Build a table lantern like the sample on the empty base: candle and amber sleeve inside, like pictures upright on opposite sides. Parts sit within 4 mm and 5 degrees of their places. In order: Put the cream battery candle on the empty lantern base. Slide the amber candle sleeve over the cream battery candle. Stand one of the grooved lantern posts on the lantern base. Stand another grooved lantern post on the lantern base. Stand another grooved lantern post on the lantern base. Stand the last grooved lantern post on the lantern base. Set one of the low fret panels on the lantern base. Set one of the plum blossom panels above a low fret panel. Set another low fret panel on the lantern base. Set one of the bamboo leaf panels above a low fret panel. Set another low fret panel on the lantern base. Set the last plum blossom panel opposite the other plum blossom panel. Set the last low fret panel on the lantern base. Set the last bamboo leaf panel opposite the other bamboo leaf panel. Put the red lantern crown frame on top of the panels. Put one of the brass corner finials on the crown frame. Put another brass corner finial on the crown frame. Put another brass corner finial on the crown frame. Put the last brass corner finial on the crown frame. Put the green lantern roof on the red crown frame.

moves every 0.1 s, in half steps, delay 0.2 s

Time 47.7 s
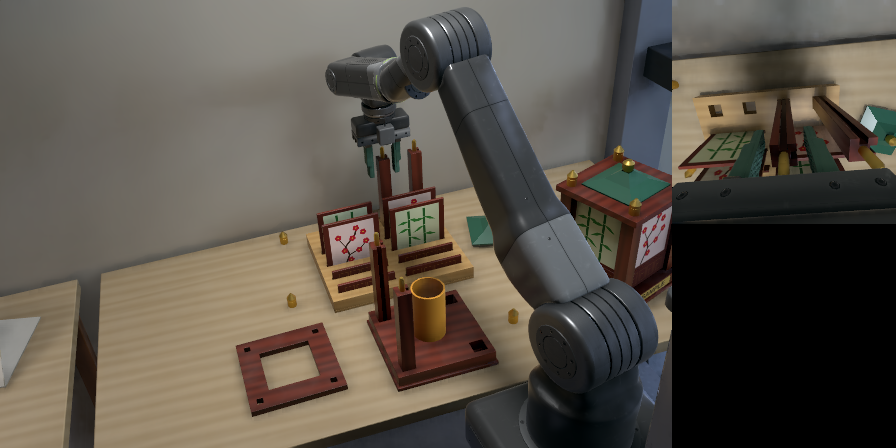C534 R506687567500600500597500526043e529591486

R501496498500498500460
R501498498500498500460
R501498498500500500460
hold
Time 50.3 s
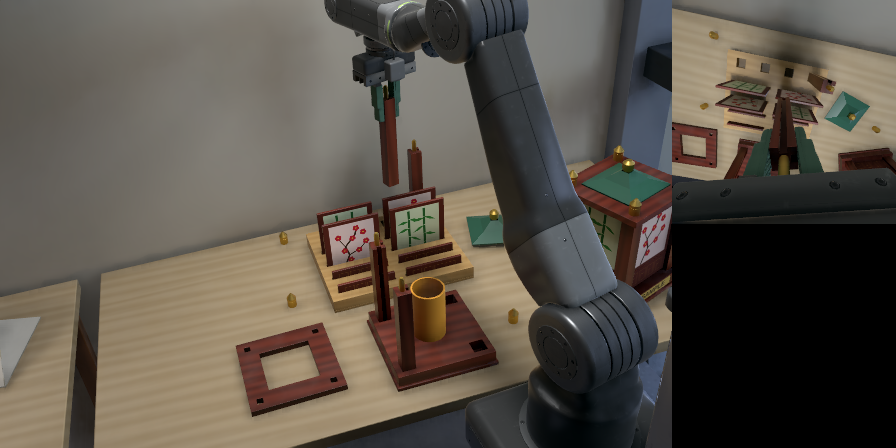C534 R511645549499600497581502559023e540569461

R536480379494450498500
R536490379494448498500
R535498381494448498500
R536506379494450498500
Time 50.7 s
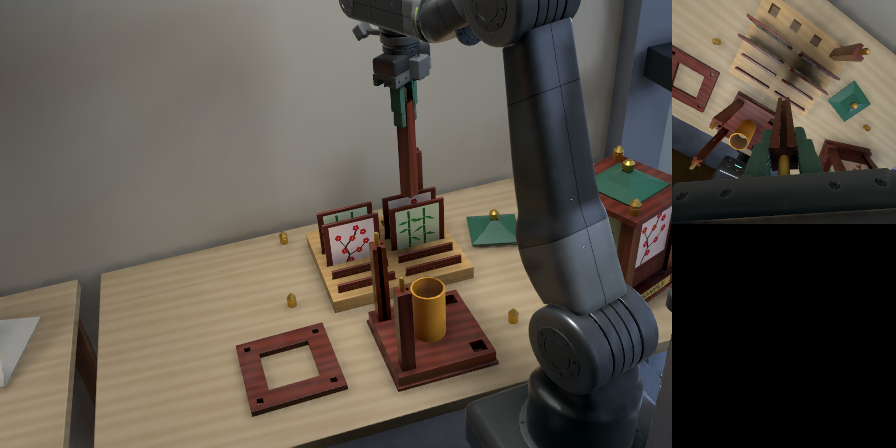C534 R518639524501600494553505584023e550559441

R536514379495450496500
R535522381495450496500
R534532385495450496500
R535542391495452496500
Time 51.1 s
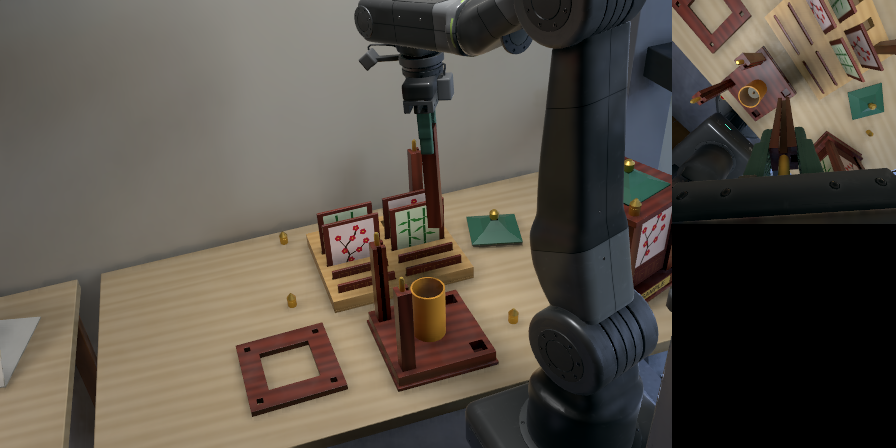C534 R526641499506599492518507598023e560555421

R532560401495458496500
R526574416497464498500
R518578443498476499500
R510574467498486499500
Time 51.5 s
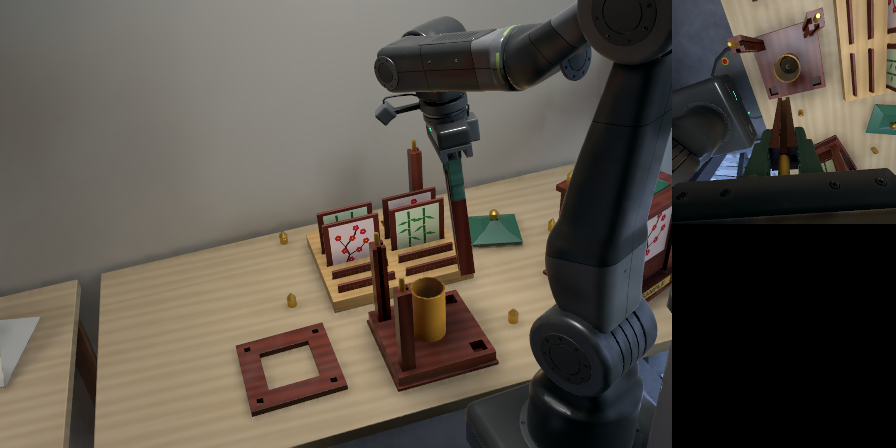C534 R533652476512599492484510598023e570555409

R504558485
R501538496
R500518500
hold
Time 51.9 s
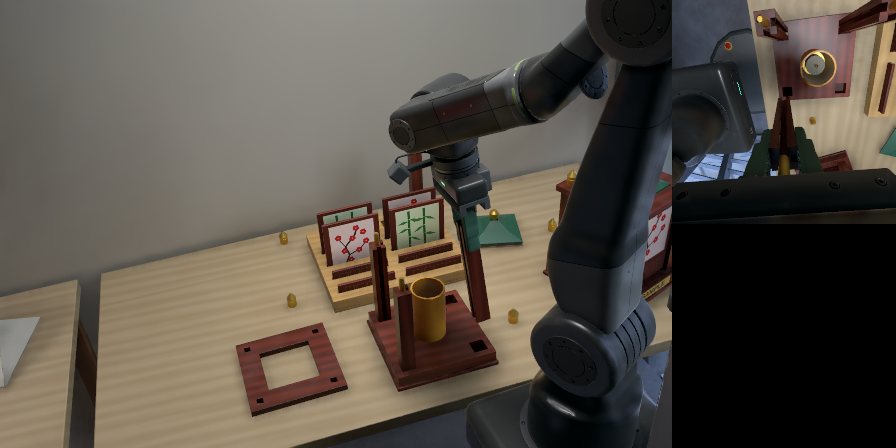C534 R535667470513599492475511596023e567554412

hold
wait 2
R502500501
R500500503
hold
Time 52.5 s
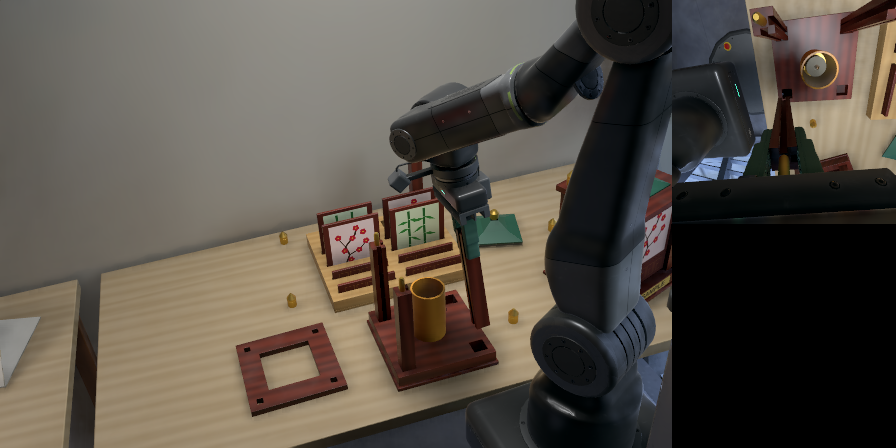C534 R535668470513599492475511596023e567554412

hold
hold
R501520498
R500542497
R498550499
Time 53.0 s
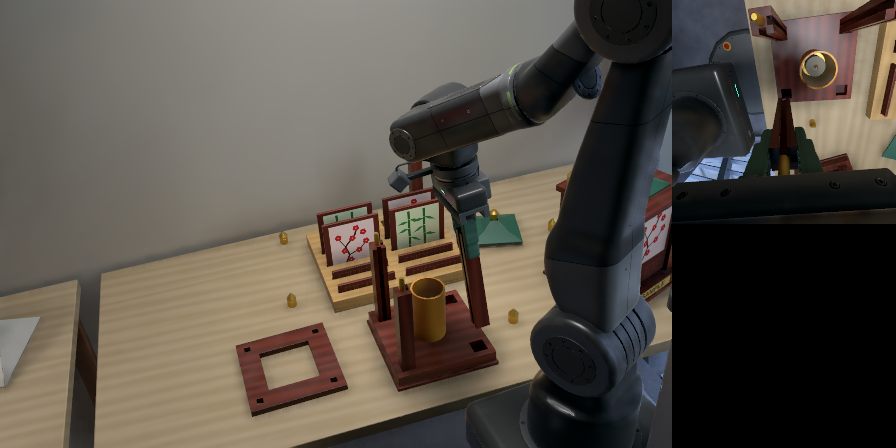C534 R535670470513599492475511596023e566554413

R500546500
R500536500
R500522500
R499510502
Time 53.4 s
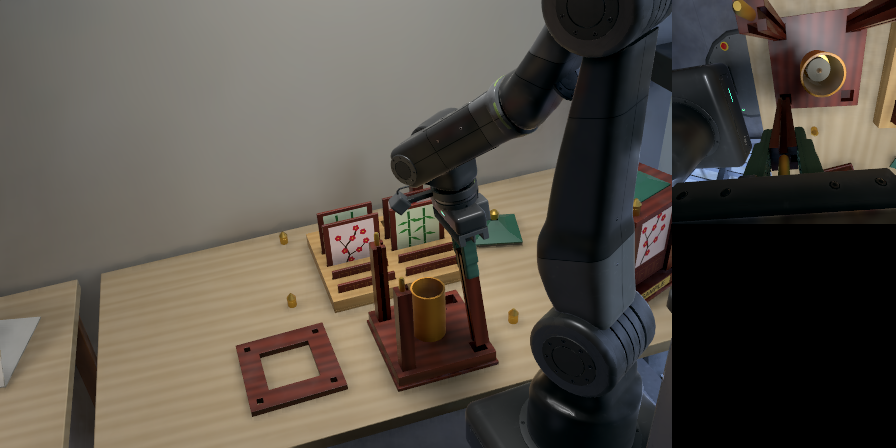C534 R535680470513599492476511596023e559555420

R499504502
R496502502
R499502502500498503500
R508506496504498508500
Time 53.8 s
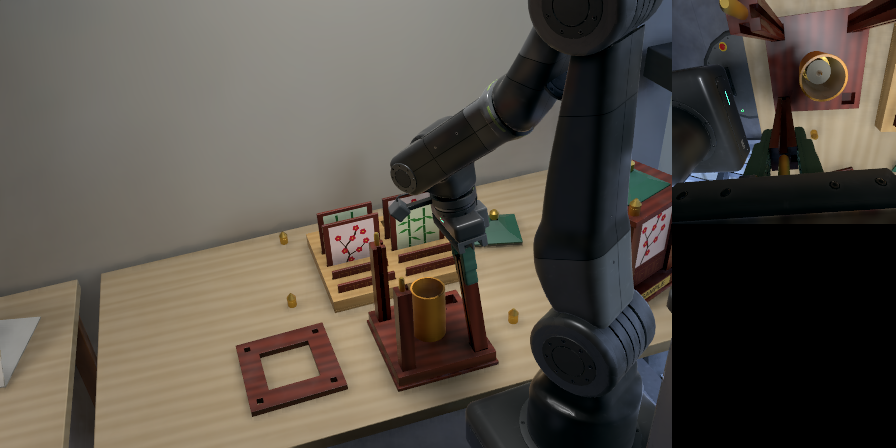C534 R534682470513599492476511596023e558555421

R514510491508500513500
R518512489509500514500
R517514490509500514500
R513514492507500510500
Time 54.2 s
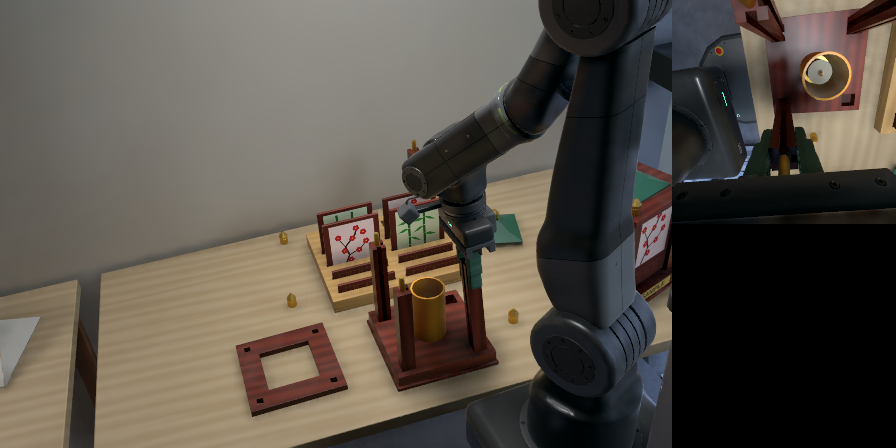C534 R537684469505600497474505596023e561555418

R509512494504500505500
R504510498
hold
R500502500
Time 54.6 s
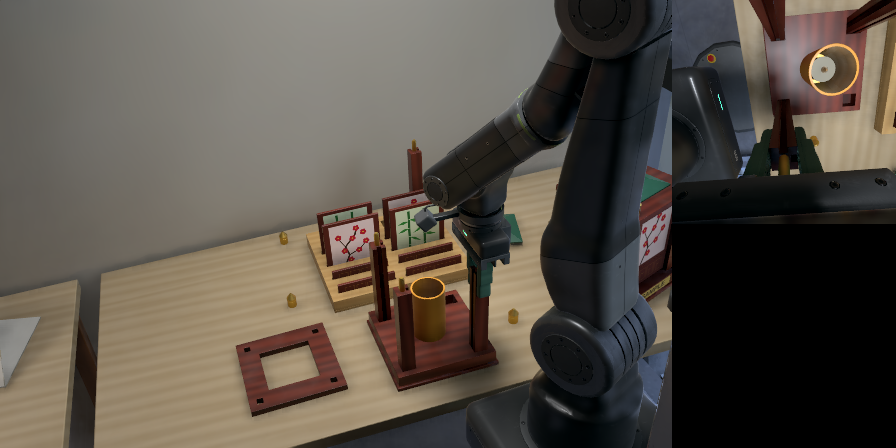C534 R539687468500600500474500597023e563554417

hold
hold
R500502500500500500514
hold
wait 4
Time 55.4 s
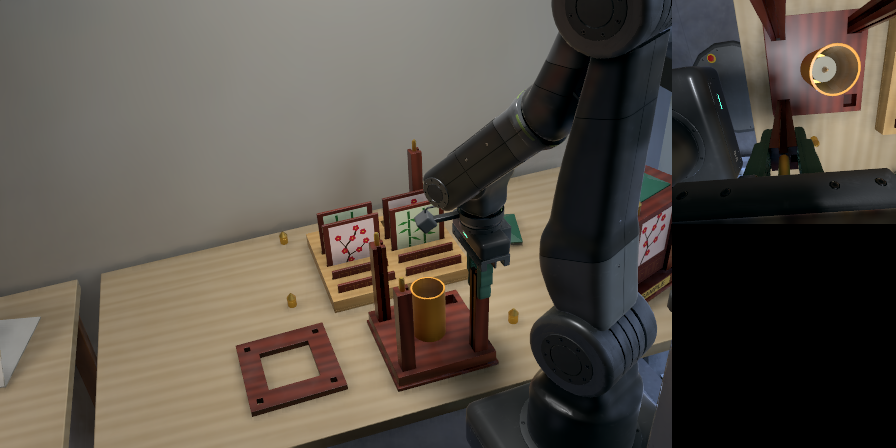C534 R539687468500600500474500597029e563554417

R503492500
R503476500
R500456500
R500440500
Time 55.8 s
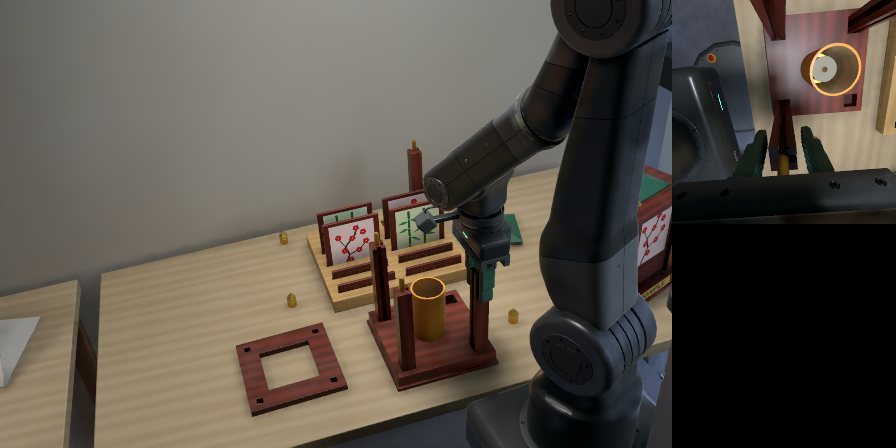C534 R539686468500600500474500597037e565554415

R499426512
R496416532
R490422560500500500506
R486442592
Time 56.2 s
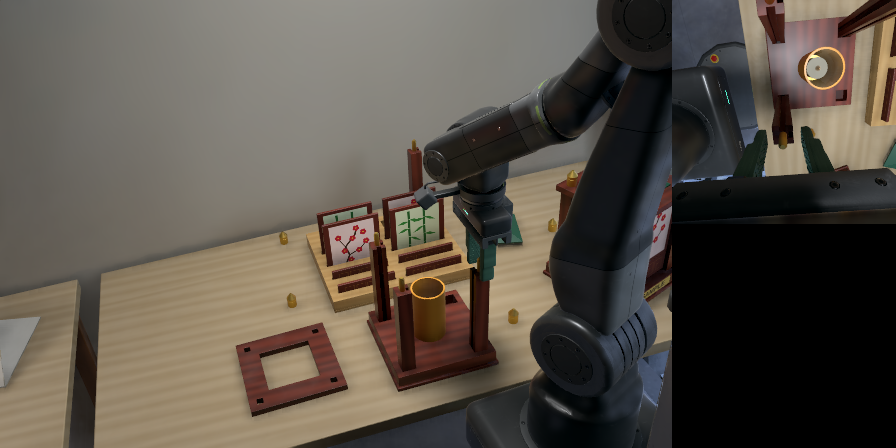C534 R539671470500600500474500597037e573555405

R483462612
R482474620
R482482620
R482488620
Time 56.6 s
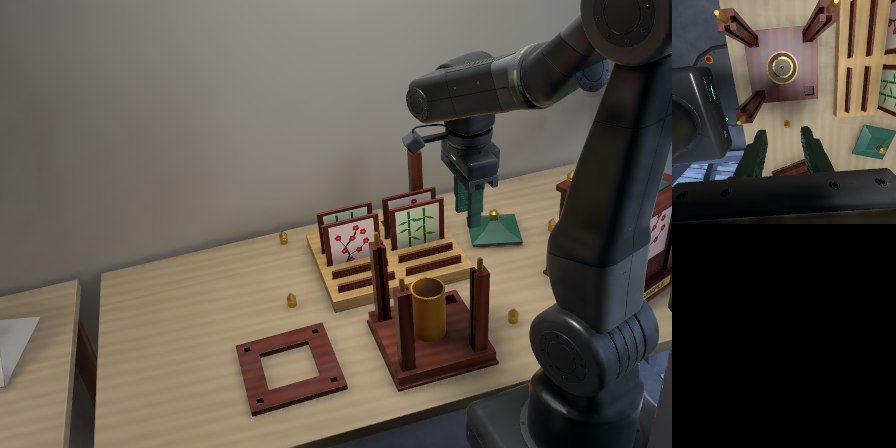C534 R536660490500600500474500597041e563554418

R482494620
R482496620
R482498620
R484500618
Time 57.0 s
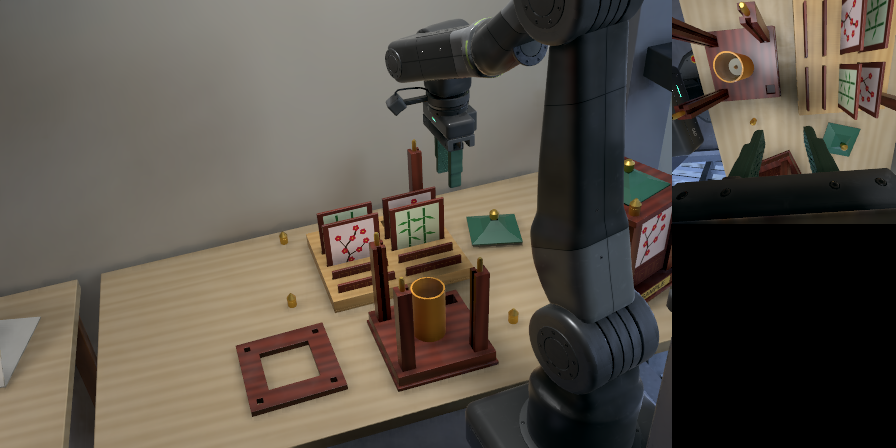C534 R531657516500600500474500597043e553558439

R484504618
R484508618
R484512618
R483516615
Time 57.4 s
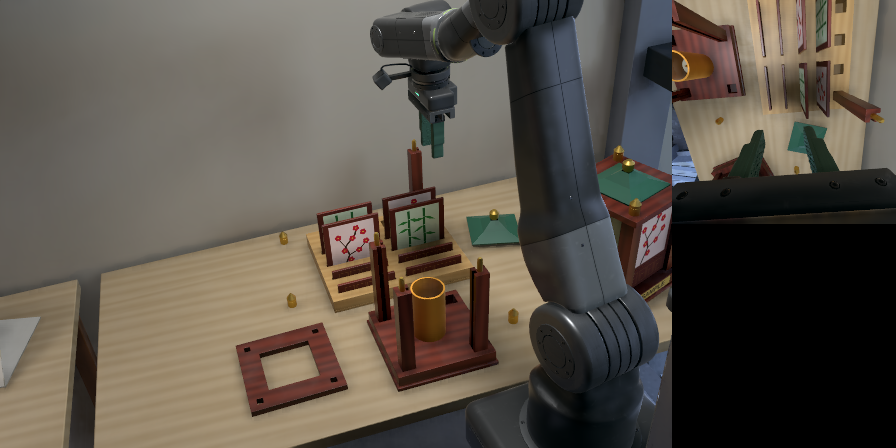C534 R527658542500600499474501597043e546567460

R486522602
R490530583
R492532557
R494530531502498501500
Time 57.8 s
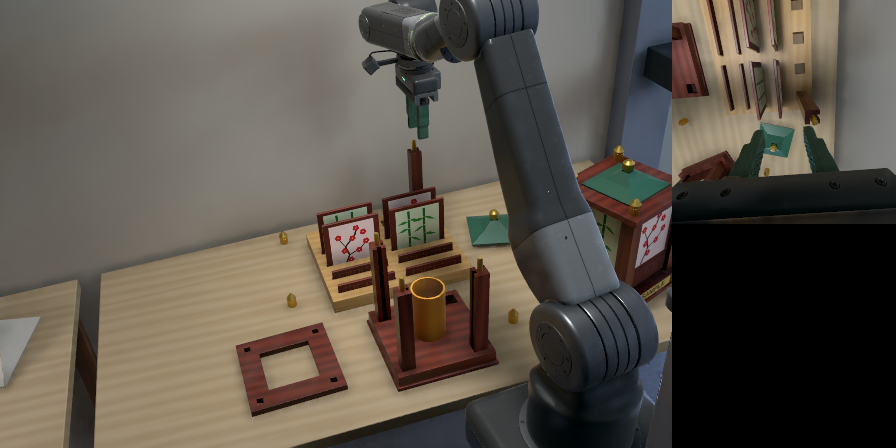C534 R524662566500600499474501597043e540581480

R497520510
hold
R501500498
hold
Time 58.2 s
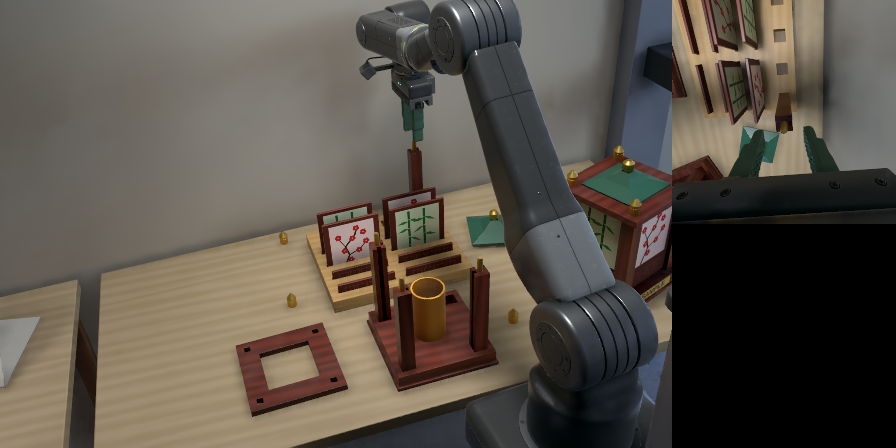C534 R522668572500600500473500596043e539585484

hold
hold
hold
R501498496
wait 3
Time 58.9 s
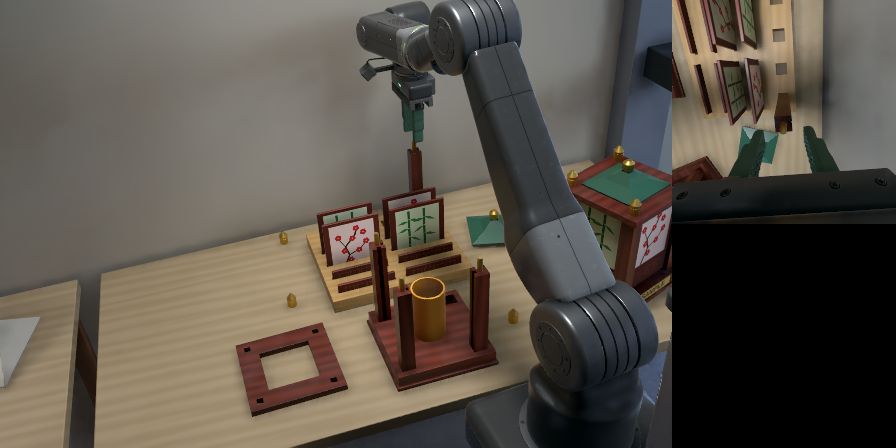C534 R522668572500600500473500596043e539585484

R500524497
R501550498
R501566498
R501568498501502498500
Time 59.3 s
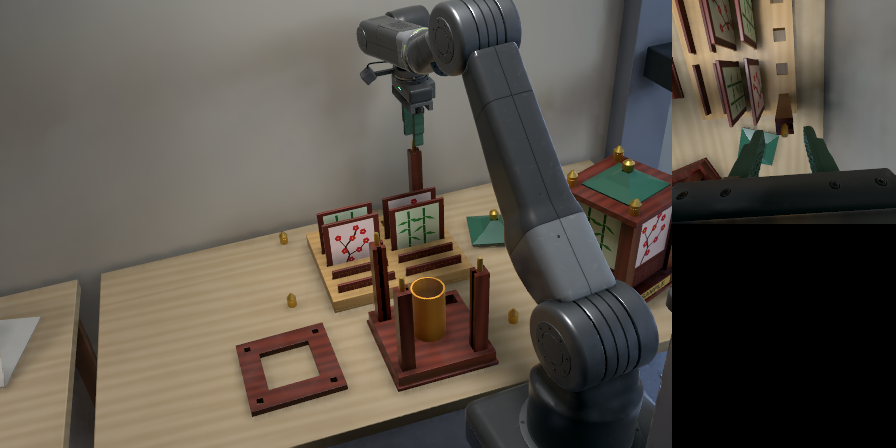C534 R522673572500600500473500596043e538586485

R501556498
R500542497500500500500
R501522498
hold
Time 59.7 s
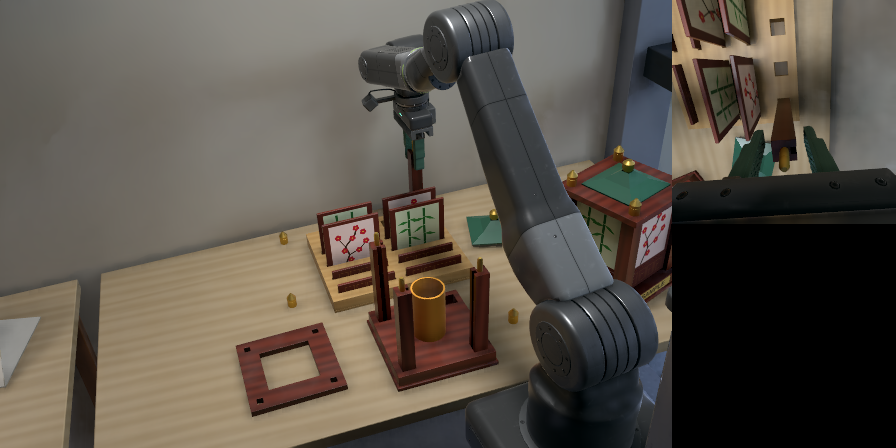C534 R522686572500600500474500596043e537590488

hold
R500498497500500500460
R500498497500500500460
R500498497500500500460
R501498498500500500469
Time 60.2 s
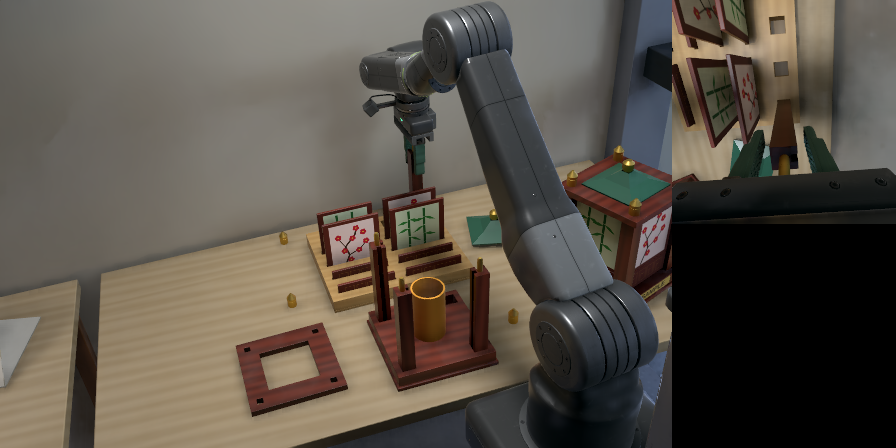C534 R522687572500600500474500596042e537590488

hold
hold
R501496498
R501482498
R501466498
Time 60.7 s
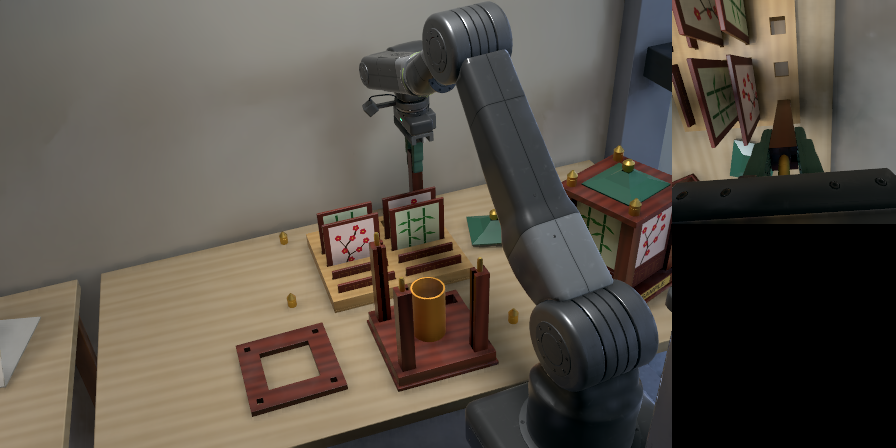C534 R523687572500600500474500596023e537590488

R500454497
R500450497
R500466497
R501486498
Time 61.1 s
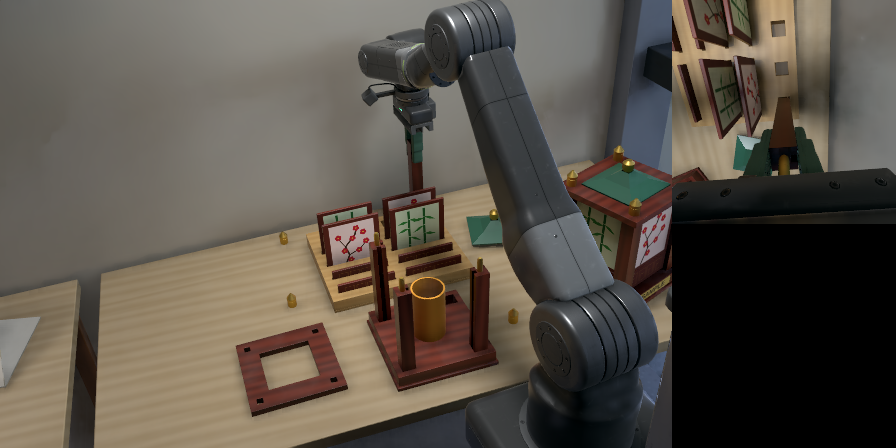C534 R522678572500600500474500596023e538587486

hold
hold
R500472497502506501500
R501442496502516501500
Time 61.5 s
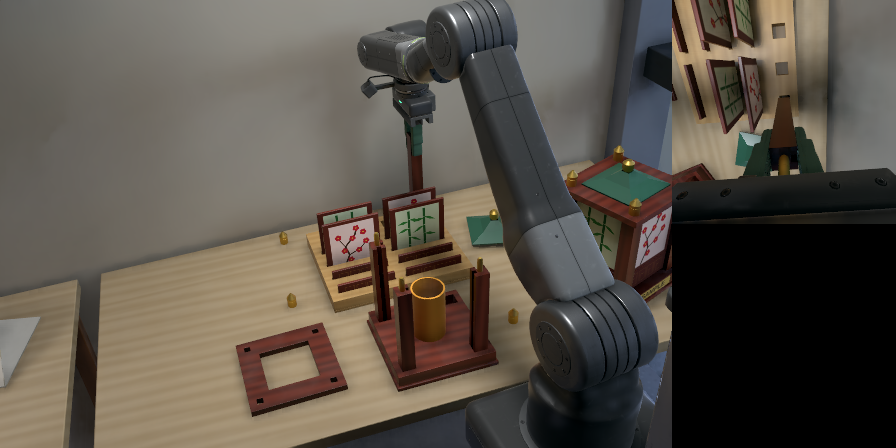C534 R523677572500600500474500596023e538587486

R504416488501542498500
R504410481502566497500
R505416471502580497500
R506432462502584497500
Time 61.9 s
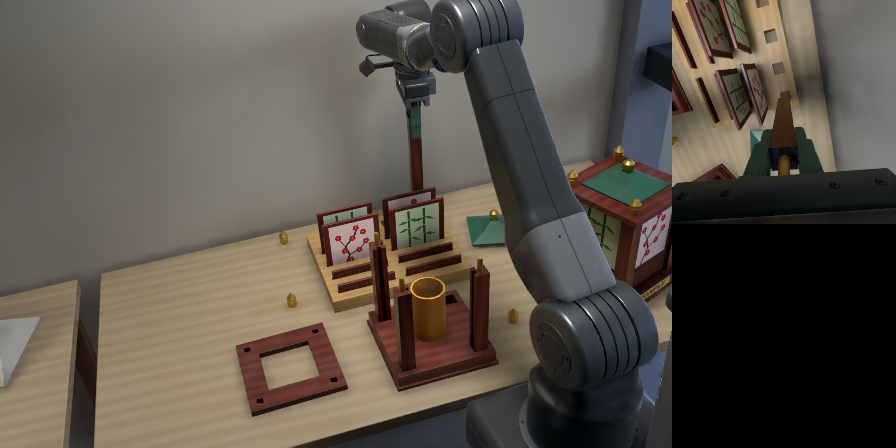C534 R523661570501600501503499600023e540581480

R509450452501586496500
R510462440501586496500
R511474433500586497500
R511486428500586497500
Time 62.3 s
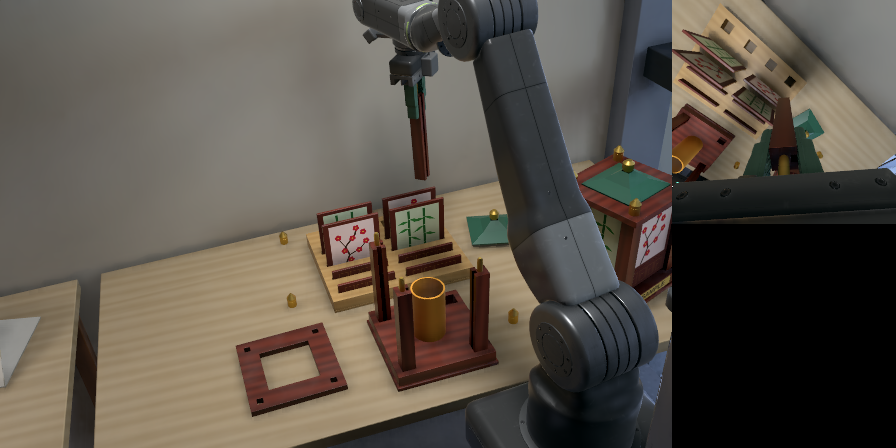C534 R525650560505600501562496578023e542574470

R513496427498586496500
R513502427498586496500
R511508426497586498500
R511512426497586498500
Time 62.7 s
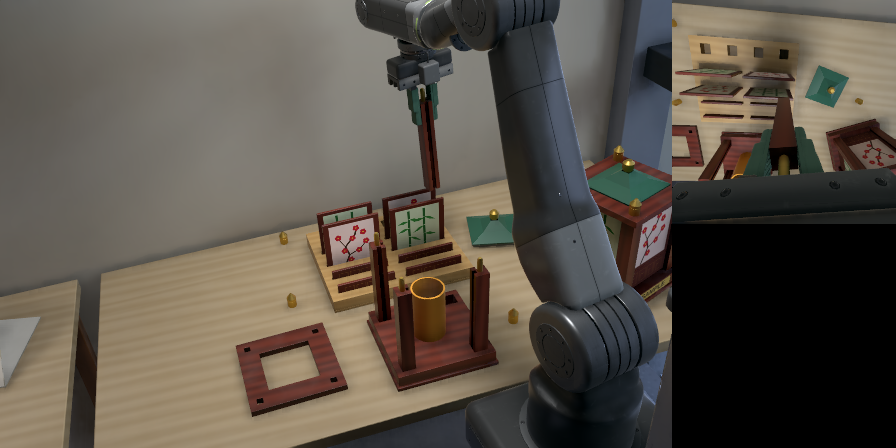C534 R527649545506600497597495525023e545567459

R510516427495586496500
R509520429494586498500
R509522432496586499500
R509524432496586499500
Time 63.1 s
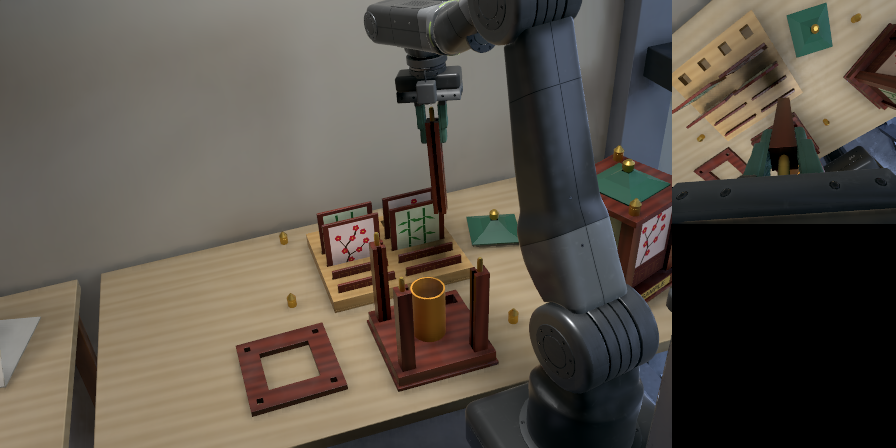C534 R530653529504599490592492462023e549562450

R509526429496586499500
R509530429497584500500
R510538427497570500500
R509544432497554500500
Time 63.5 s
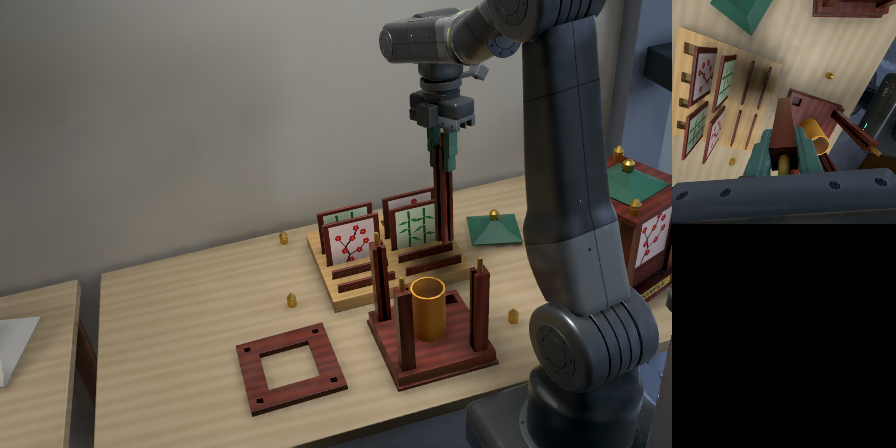C534 R531659514497599487551491414023e553559441

R506540449499532502500
R505530471500514500500
R501516488
hold
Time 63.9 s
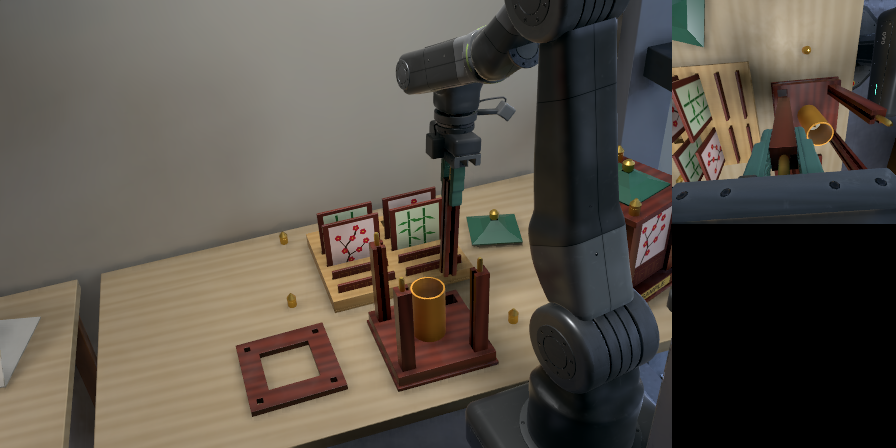C534 R533668503493599488526490404023e555557436

hold
R501498498
R501502498
R500520500
R500538500
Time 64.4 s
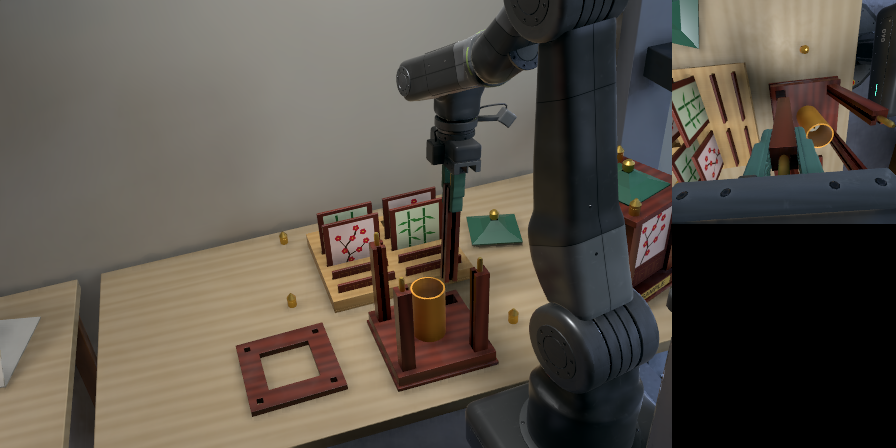C534 R533668503493599488526490404023e555557436

R500548500
R501546498
R501536498
R501522498
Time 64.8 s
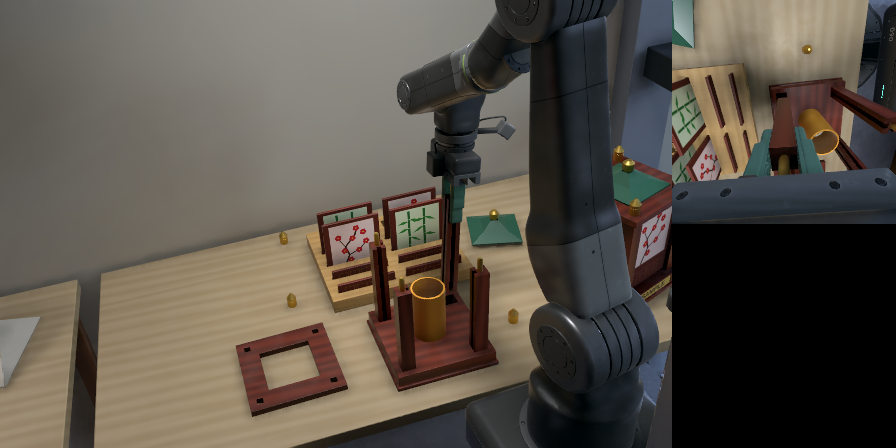C534 R533677503493599487526490404023e552559442

R502510501
R503502502
R503500502
R503502500503500500500
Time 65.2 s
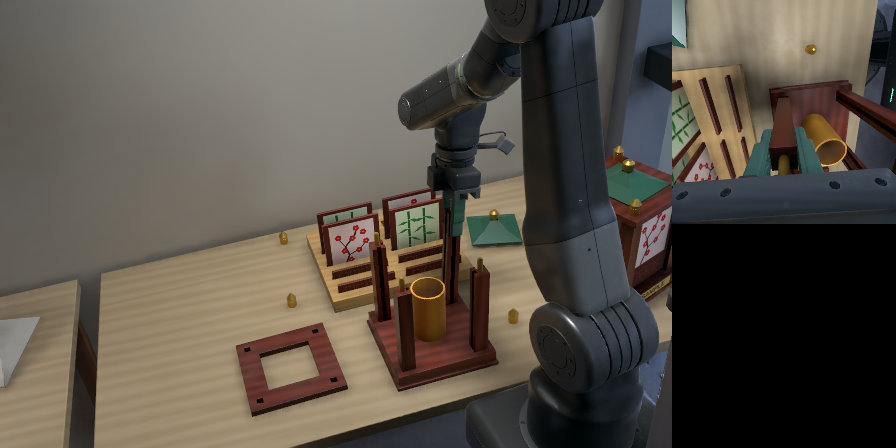C534 R533681504493599488526490404023e551560444

R498506493507500498500
R494508485512500494500
R490510483514500491500
R490514483513500492500
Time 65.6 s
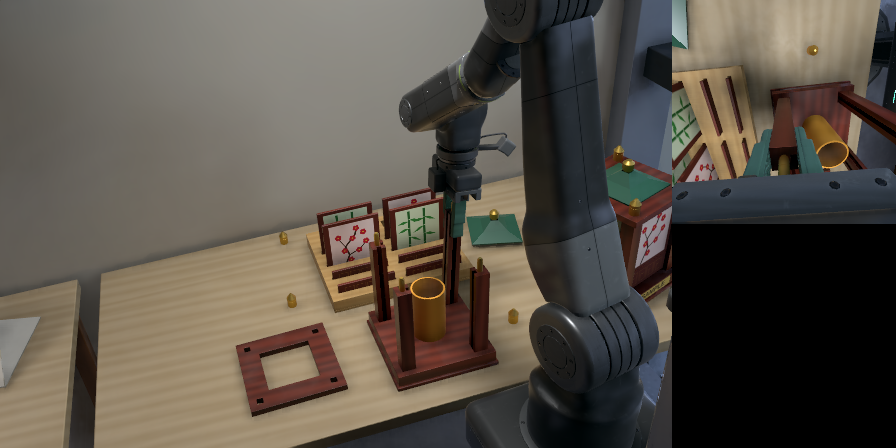C534 R533682503494599490526492404023e551559443

R492514487509500494500
R496512489508500496500
R498510493
R500506497500500500500
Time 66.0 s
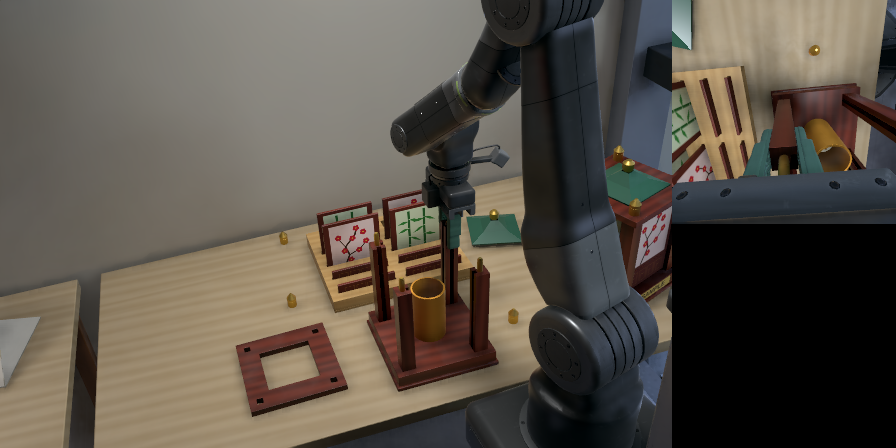C534 R531685500500600499525499403023e549559440

hold
hold
hold
R501502498500500500514
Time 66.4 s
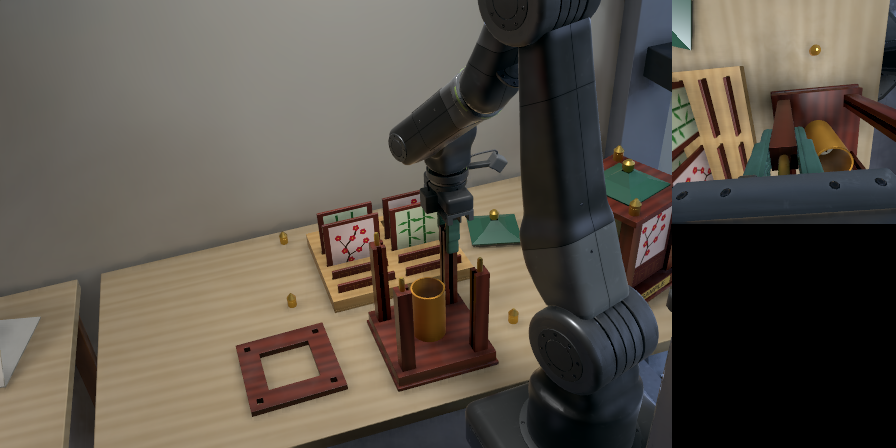C534 R531687499500600500526500403023e549559440

hold
hold
hold
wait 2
R501490498
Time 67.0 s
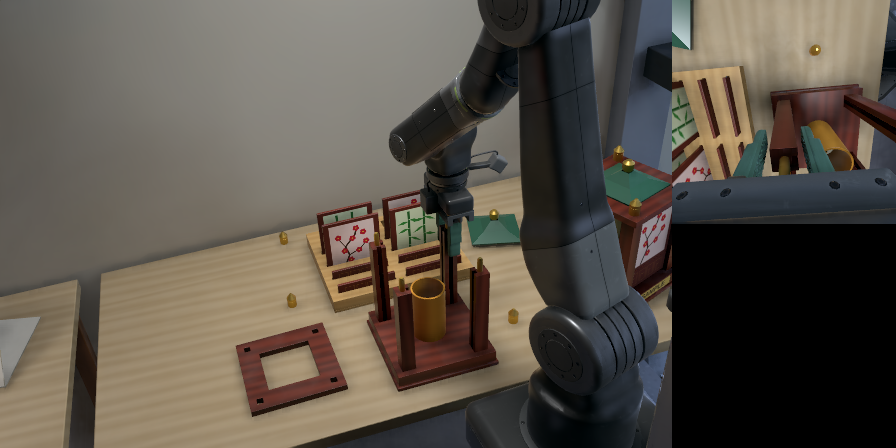C534 R531687499500600500526500403037e549559440

R500474500
R500456500
R501440498
R496430499
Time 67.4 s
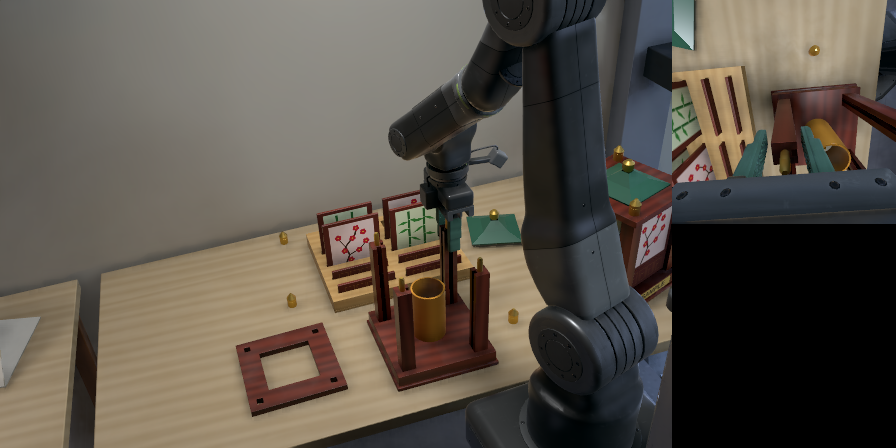C534 R531682499500600500526500403037e551558437

R483428502499500502500
R460454510499500504488
R432496521498500509500
R411534528496500512500
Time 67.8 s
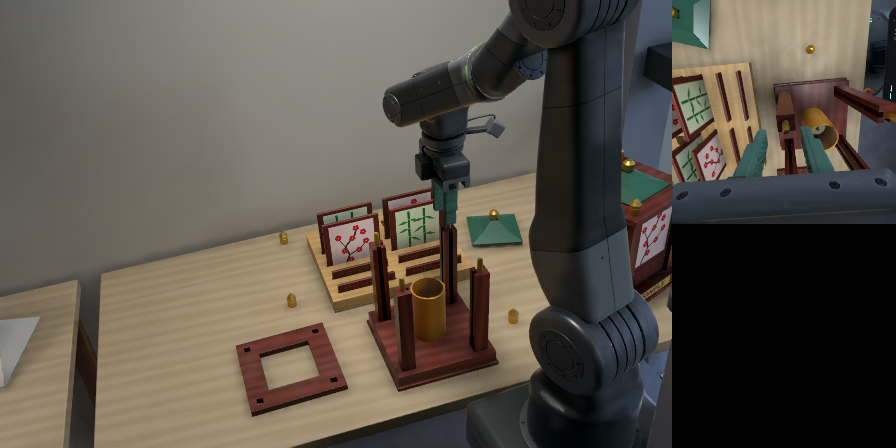C534 R527668500498600500525501403037e555556430

R403558529495500514500
R403574529496500515500
R407582527497500518500
R411588525497500518500
